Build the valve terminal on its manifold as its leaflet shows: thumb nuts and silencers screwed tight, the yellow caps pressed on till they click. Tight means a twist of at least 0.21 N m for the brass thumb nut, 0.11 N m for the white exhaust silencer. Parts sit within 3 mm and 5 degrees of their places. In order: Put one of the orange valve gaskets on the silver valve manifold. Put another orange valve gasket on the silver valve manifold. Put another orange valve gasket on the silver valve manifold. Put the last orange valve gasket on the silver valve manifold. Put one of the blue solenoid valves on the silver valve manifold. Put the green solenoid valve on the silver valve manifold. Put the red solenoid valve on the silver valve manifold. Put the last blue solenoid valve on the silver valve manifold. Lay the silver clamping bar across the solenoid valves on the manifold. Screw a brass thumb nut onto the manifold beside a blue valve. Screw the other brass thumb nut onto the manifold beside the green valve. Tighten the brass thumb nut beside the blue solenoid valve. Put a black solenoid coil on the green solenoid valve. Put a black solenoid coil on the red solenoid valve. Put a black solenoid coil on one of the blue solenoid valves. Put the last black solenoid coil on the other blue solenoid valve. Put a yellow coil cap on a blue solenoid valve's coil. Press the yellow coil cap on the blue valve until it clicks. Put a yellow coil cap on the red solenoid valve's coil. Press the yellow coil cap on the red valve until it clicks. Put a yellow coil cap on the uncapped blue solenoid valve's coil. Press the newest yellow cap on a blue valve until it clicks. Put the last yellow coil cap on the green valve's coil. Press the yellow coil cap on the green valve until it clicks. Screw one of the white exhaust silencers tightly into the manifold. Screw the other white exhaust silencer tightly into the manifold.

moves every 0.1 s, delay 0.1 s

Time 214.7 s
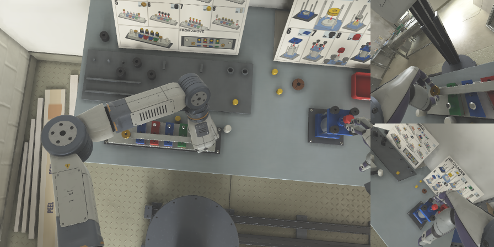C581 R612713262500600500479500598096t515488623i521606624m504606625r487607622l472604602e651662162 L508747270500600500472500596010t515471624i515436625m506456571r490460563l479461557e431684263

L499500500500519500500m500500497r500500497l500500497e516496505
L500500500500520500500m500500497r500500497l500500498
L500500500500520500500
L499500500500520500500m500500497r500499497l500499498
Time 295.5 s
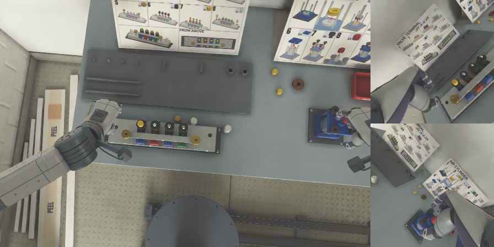C581 R603715276500600500480500598042t515504625i515578625m506543574r490540566l479539560e651664181 L447725283500600500473500404016t515475624i515432625m506456575r490459566l479461560e373664210

R470525549501501500500t500511500i500495500e484508560 L441491522500490500500
R470525549501502499500t500511500 L446494521500491500500
R472527547t500510500 L457500516500493500500
R473530543t500504500i500493499r500500499 L472506511500495501500
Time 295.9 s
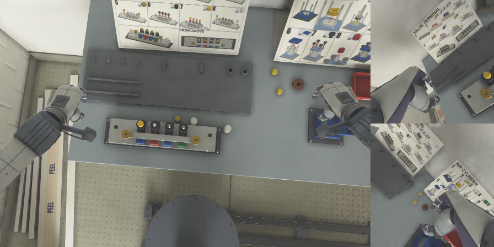C581 R592725295500600500481500598027t515516625i515572626m506543574r490540566l479539560e645667204 L424721291500600500486500401016t515475624i515432625m506456575r490459566l479461560e371663201

R478534536i500499500r500501500 L487507506
R483539529501501500500t500505499i500495499 L496504502
R490543520t500503500i500503501
R494544512i500502500e486518515
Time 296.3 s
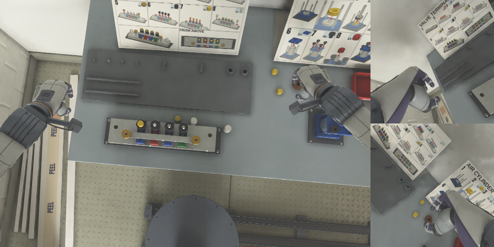C581 R582737309501600500482501598020t515521625i515568625m506543574r490540566l479539560e636674220 L416723294500600500491500400016t515475624i515432625m506456575r490459566l479461560e371663200

R498542505
R499541502r500499500
R501536500
R500528500
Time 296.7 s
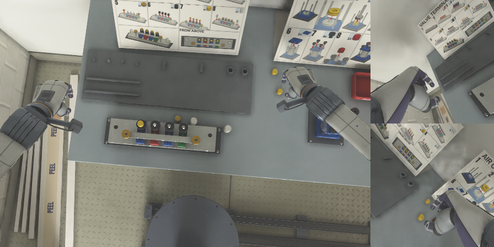C581 R580754313501600500483500598018t515523625i516570625m506543574r490541566l479539560e632681225 L417723294500600500491500400016t515475624i515432625m506456575r490459566l479461560e371663200

R501517500
R500507500
hold
hold
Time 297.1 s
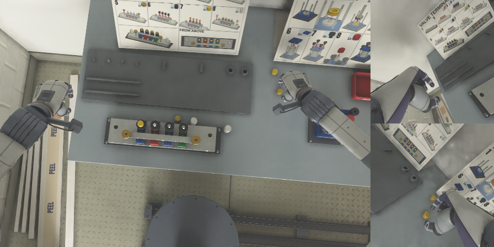C581 R581762313501600500483500599018t515523625i516570625m506543574r490540566l479539560e630685225 L417723294500600500491500400016t515475624i515432625m506456575r490459566l479461560e371663200

hold
R499505502
R499511504
R499515503
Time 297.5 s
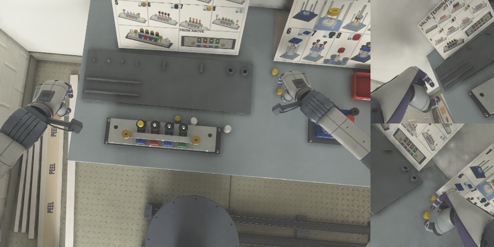C581 R580763313500600500483500598018t515523625i516570625m506543574r490540566l479539560e630685225 L417723294500600500491500400016t515475624i515432625m506456575r490459566l479461560e371663200

R500514502t500507500i500495500
R500510500t499513500i500489500
Ri500489500
Rt500505500
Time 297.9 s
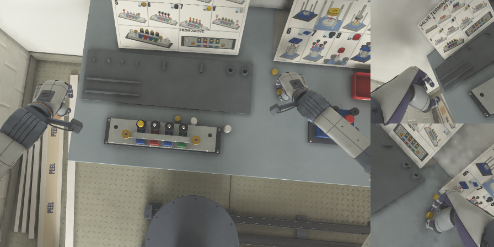C581 R580767314501600500483500598007t515531625i516564626m506543574r490540566l479539560e628688226 L417723294500600500491500400016t515475624i515432625m506456575r490459566l479461560e371663200

R500501500t500502499i500498499
Rt501507497i501493497m500500498r500501498l500500499
Rt502513495i502489496m500500497r500500497l501500497
Rt502514495i502488496
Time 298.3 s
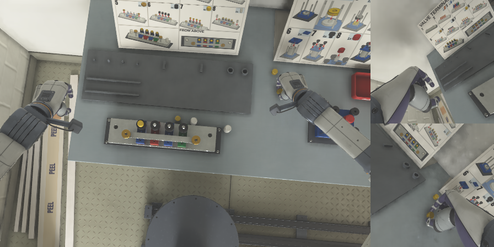C581 R580767314501600500483500598005t515532624i515561625m506544574r490540565l478539559e628688226 L417723294500600500491500400016t515475624i515432625m506456575r490459566l479461560e371663200

Rt501511497i501491498m500500497r500500497l501501497
Rt501506499i501495499m500500497r500500497l501500497
Rt500505499i500496499m500500497r500500497
Rm500500497r500500497l500500498
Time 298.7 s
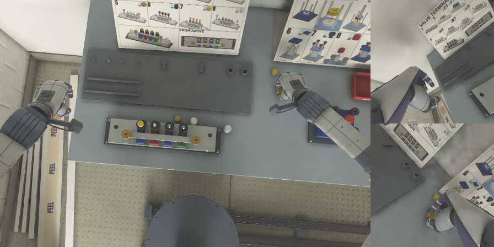C581 R580767314501600500483500598005t515533624i516562625m506544570r490540562l479539555e628688226 L417723294500600500491500400016t515475624i515432625m506456575r490459566l479461560e371663200

R500496500m500500497r500501498
R500489500l500501499
R494477498e504487501
R484465495500499501500
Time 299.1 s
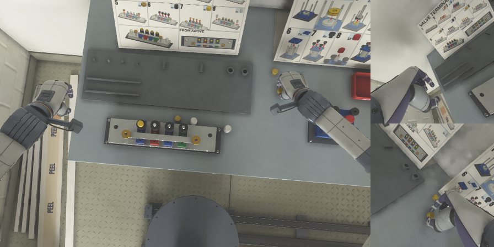C581 R580765314501600500483500599005t515533624i515562625m506544567r490541559l479540554e628687226 L417723294500600500491500400016t515475624i515432625m506456575r490459566l479461560e371663200

R470460491500498500500
R457466487500497500500i501494498r499501499
R446475484499496500500t501507498i501493498m500501499l500501499
R442483483499496500500t501509498i501492498m500501498r500501498e485499517
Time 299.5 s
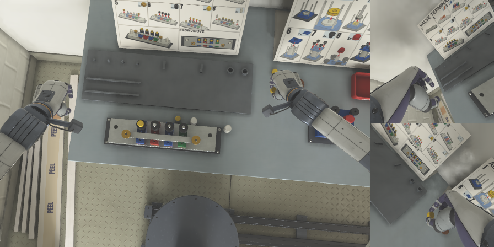C581 R568751310500600501480499598005t515533624i515562625m506544567r490541559l479540553e629682227 L417723294500600500491500400016t515475624i515432625m506456575r490459566l479461560e371663200

R441486482500496500500t501510497i501491497m500501497r500501498l500501498e481500520
R441488482500495500500t501509498i501492498e478501521
R440487481500495500500t501509497i501490497r500501498e474503522
R440487482500495500500t501508498i501492498m500500499e471503523
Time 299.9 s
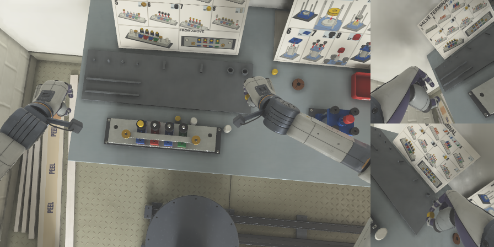C581 R545746303500600500474500597005t515533624i515562625m507545564r490542557l478542552e622682234 L417723294500600500491500400016t515475624i515432625m506456575r490459566l479461560e371663200

R441488482500496500500t501505499i501495499r500501500e468504523
R440488482500496500500m500500501r500500501l500500501e465502524
R440488481500496500500m500499502r500500502e462502523
R441488481500496500500e460500522
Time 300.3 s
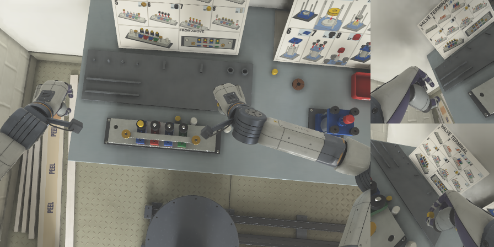C581 R522741296500600501469499595005t515533625i516562626m507545564r490543557l478542552e610683243 L417723294500600500491500400016t515475624i515432625m506456575r490459566l479461560e371663200

R442487482500496500500
R442487482500496500500
R441488482500495500500m500500501r500499501l501499501
R441489482500495500500e449496515
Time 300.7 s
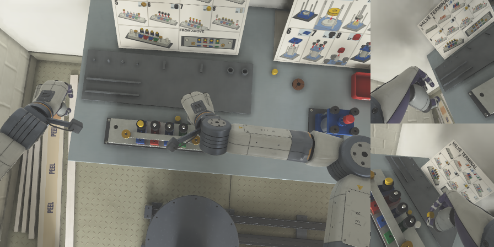C581 R500736288500600501464500593005t515533625i516562626m507544565r490543558l478542552e594684251 L417723294499600500491500400016t515475624i515432625m506456575r490459566l479461560e371663200

R444493483500496500500
R449499484500497500500
R461507487500497500500
R477513493
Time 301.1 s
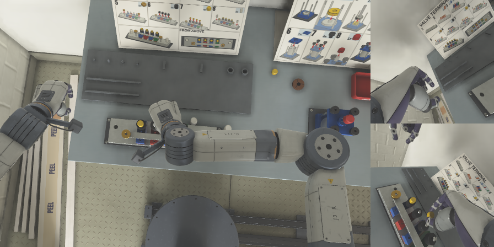C581 R479734282501600500459500591005t515533625i516562626m507544566r490542559l479541553e575683255 L416723294500600500491500400016t515475624i515432625m506456575r490459566l479461560e371663200

R491513497
R499508500
hold
hold
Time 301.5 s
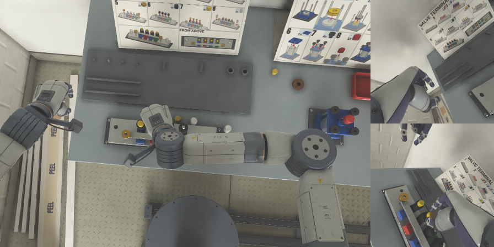C581 R475738281500600501458500591005t515533625i516562626m507544566r490542559l479541553e569686255 L417723294500600500491500400016t515475624i515432625m506456575r490459566l479461560e371663200

hold
hold
R500500500
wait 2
R499501500
R499502501
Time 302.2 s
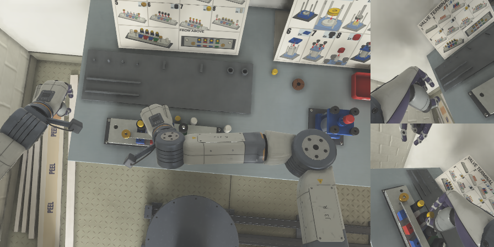C581 R475738281500600501458500591005t515533625i516562626m507544566r490542559l479541553e569686255 L417723294500600500491500400016t515475624i515432625m506456575r490459566l479461560e371663200

R499504502501500499500
R500505501
R500506500
R501507500
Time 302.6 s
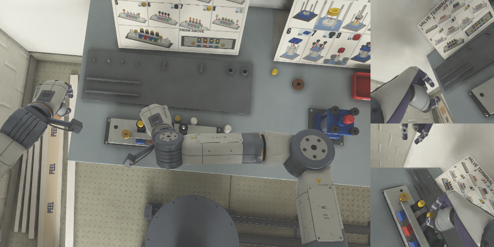C581 R475740281501600502458499591005t515533625i516562626m507544566r490542559l479541553e568687255 L417723294500600500491500400016t515475624i515432625m506456575r490459566l479461560e371663200

R500506501
R500506501
R500504500
hold
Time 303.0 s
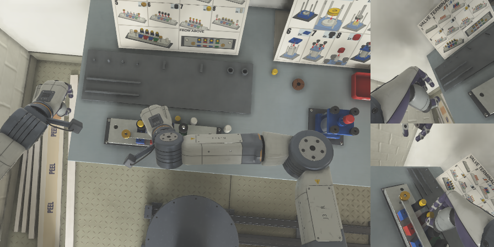C581 R475742281501600502458499591005t515533625i516562625m507544566r490542559l479541553e568688254 L417723294500600500491500400016t515475624i515432625m506456575r490459566l479461560e371663200

hold
Rt500503499i500497499
R500500500t500499500i500499500
Rt500498500i500502500
R500499500t500496500i500504500
R500494500t500492500i500507500m500500502r500500502l500500502
R500488500t500494500m500499505r500498503l500500503e501492502
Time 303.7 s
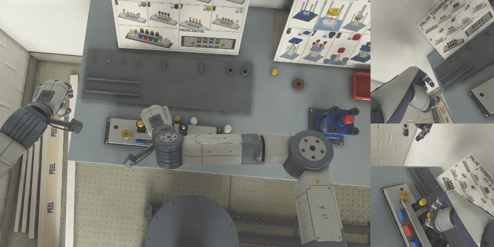C581 R475742281501600502458499591008t515531625i516564626m507544566r490542559l479541553e568688254 L417723294500600500491500400016t515475624i515432625m506456575r490459566l479461560e371663200

R503486496499500501500i499503500r500498503e505492502
R507489491m500500505r500498503l500500503e509494501
R509497488r500500502e511499500
R509501489499500500500i500499500r500500502
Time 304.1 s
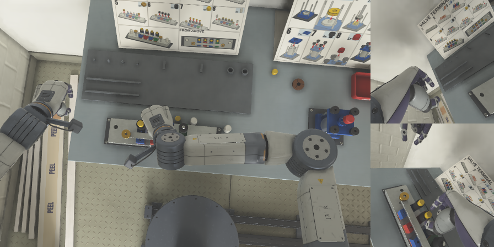C581 R476738279500600501458500591016t515525625i515569626m507543571r490539562l478540556e570686255 L416723294500600500491500400016t515475624i515432625m506456575r490459566l479461560e371663200

R506506493m499500502r500500502l500500501
R502506497r500500502l500499501
R500509499
R500512499r500501501l501499501
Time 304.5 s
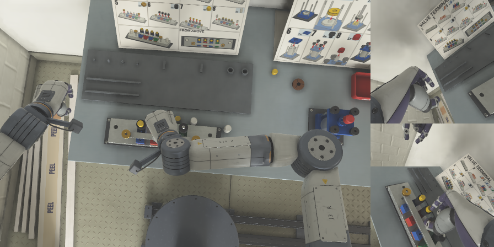C581 R478738277500600500458500591016t515525625i515569626m506543573r490539565l478540558e573687254 L417723294500600500491500400016t515475624i515432625m506456575r490459566l479461560e371663200

R501515498
R502516499
R502517498498500499500
hold
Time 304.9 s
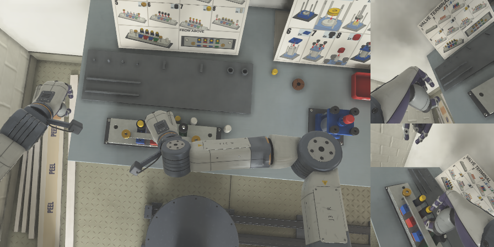C581 R478739277499600502458497591016t515525625i515568625m506543574r491540566l479539559e573688254 L417723294500600500491500400016t515475624i515432625m506456575r490459566l479461560e371663200

R502511499
R501505500i500501501
R501499500
R501495500i500501501
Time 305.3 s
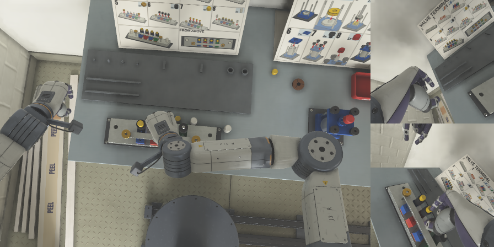C581 R478739276498600502458497591016t515525625i515568625m506543574r491540566l479539559e573688254 L417723294500600500491500400016t515475624i515432625m506456575r490459566l479461560e371663200

R500494500
R500495501
hold
hold
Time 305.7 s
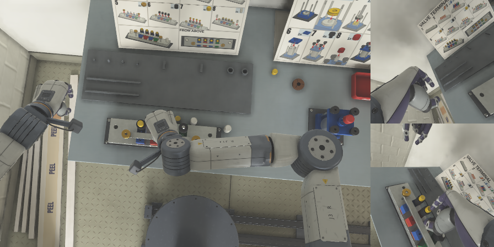C581 R478737276500600500458500591016t515525625i515569626m506543574r491540566l479539559e573687254 L417723294500600500491500400016t515475624i515432625m506456575r490459566l479461560e371663200

hold
R501494502499496500500t500498500i500501500
R504489504499491500500e510488502
R509489508498480500500t500499500e522485501
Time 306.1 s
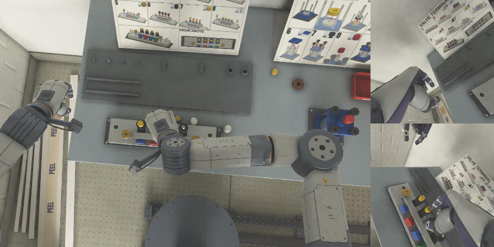C581 R478737277500600499457500590017t515525625i515570626m506543574r491540566l479539559e573686255 L417723294500600500491500400016t515475624i515432625m506456575r490459566l479461560e371663200

R513494512496470500500e528484500
R516499515495465501500
R516502517495463502500
R516505517495463503500
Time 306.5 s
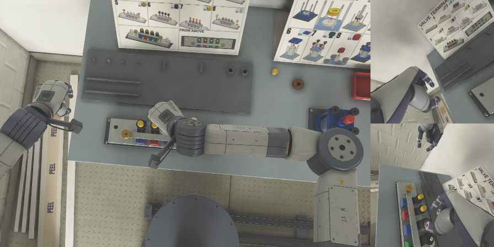C581 R482734280501600495429504571018t515523625i515571626m506543574r491540566l479539559e582681255 L417723294500600500491500400016t515475624i515432625m506456575r490459566l479461560e371663200

R515506517496463503500
R515512516496463504500
R515520516496463504500
R513532513496468504500
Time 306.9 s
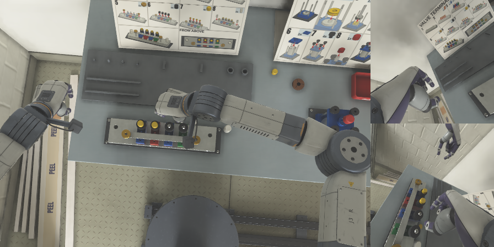C581 R488736287502600490404504529018t515523625i515571626m506543574r491540566l479539559e586682254 L417723294500600500491500400016t515475624i515432625m506456575r490459566l479461560e371663200

R509541510497475504500
R505546505498485503500
R502543502499493501500
R501535500
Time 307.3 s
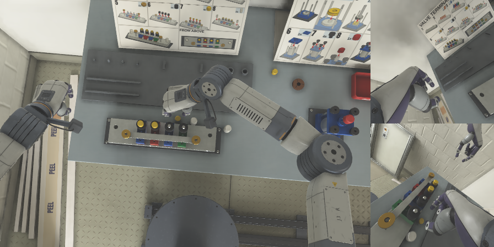C581 R492751291501599486400500495018t515523625i515571626m506543574r491540566l479539559e579693252 L417723294500600500491500400016t515475624i515432625m506456575r490459566l479461560e371663200

R501526500e493509497
R500515500501500500500
hold
hold
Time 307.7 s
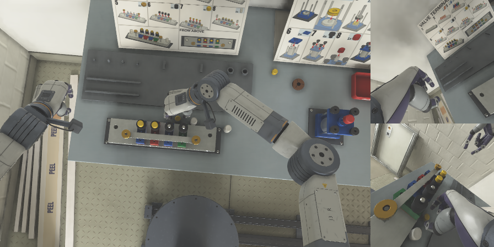C581 R493761291501599486400500493018t515523625i515571626m506543574r491540566l479539559e575698250 L417723294500600500491500400016t515475624i515432625m506456575r490459566l479461560e371663200

hold
hold
R501506500
R501512500
R501515499
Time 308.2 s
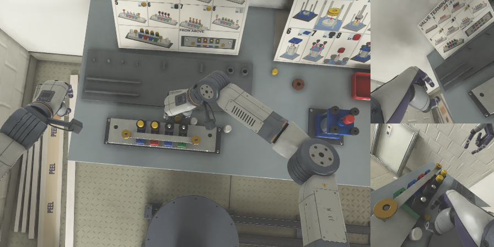C581 R493762291501599486400500493018t515523625i515571626m506543574r491540566l479539559e576698250 L417723294500600500491500400016t515475624i515432625m506456575r490459566l479461560e371663200

R500513499t500507500i500491500
R500509499
Rt500507499i500491498m500500499r500500499
Rt500504500i500493499m500500501r499500500
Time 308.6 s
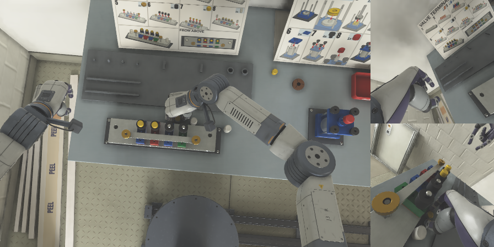C581 R493767290501599486400500493011t515528625i515565626m506543574r491540566l479539559e574701249 L417723294500600500491500400016t515475624i515432625m506456575r490459566l479461560e371663200

Rt500504500i500495500
Rt500503499i500495499m500500501
R500501500t501508497i502491497m500500497r500501498l500500498
Rt501513496i502487495r500500497
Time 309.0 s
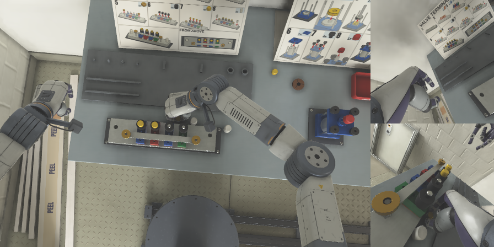C581 R493767290501599486400500493007t515530625i515561626m506543574r490540566l479539559e574701249 L417723294500600500491500400016t515475624i515432625m506456575r490459566l479461560e371663200

Rt501513496i502489496l501500497
Rt501514496i502488496m500500497r500500497
Rm500500497r500500497l501501498
Rm500500497l500500498
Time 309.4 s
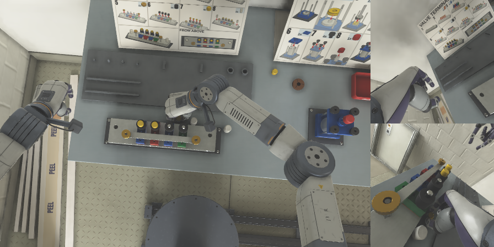C581 R493767290501599486400500493006t515531624i516559625m506543571r490540563l479539556e574701249 L417723294500600500491500400016t515475624i515432625m506456575r490459566l479461560e371663200

R500496500t501509498i501492498m500500497r500500497l500500498
R500488500t501505499i500495499m500500497l500500498
R500472500t501506499m500500497r500501498l500501498
R500456500m500501498e512477509
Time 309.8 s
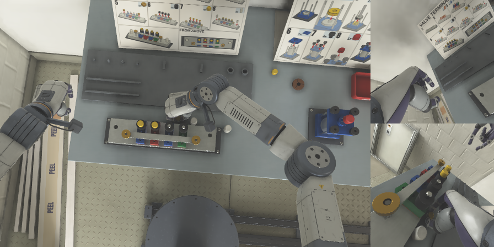C581 R493766290501599486400500493006t515531624i516560626m506544567r490540560l479540554e575700249 L417723294500600500491500400016t515475624i515432625m506456575r490459566l479461560e371663200

R499443499500502500500i501494498r500502499
R498437496500507500500
R495446492500516499500
R491461487500526499500
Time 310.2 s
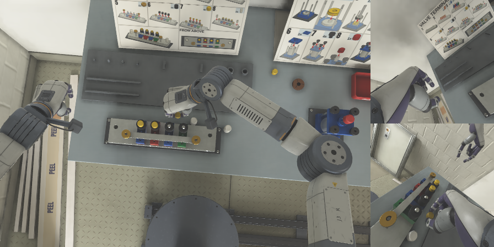C581 R492746290500599486400500496007t515530624i516560626m506545565r490542558l479541553e581691252 L417723294500600500491500400016t515475624i515432625m506456575r490459566l479461560e371663200

R488480483500533499500t501508498i501492498e522477501
R488494481500535500500t501510497i501491497m500500499r500501499l500501499
R489502483500533501500t501512497i501489496m500500498
R491507487499525501500t501513497i502488496r500501498
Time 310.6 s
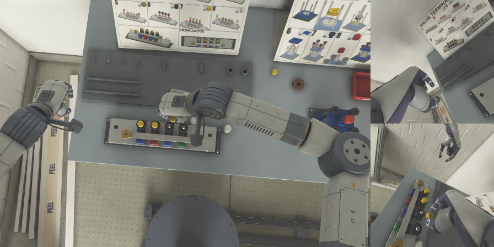C581 R488736284497599488406501535007t515531624i516560626m506545565r490542558l478541552e589682253 L417723294500600500491500400016t515475624i515432625m506456575r490459566l479461560e371663200

R493507492499517501500t501513496l500500499
Ri502488496m500500499
R499502499500503500500t501509497i501491497
Rt501506499i501493498
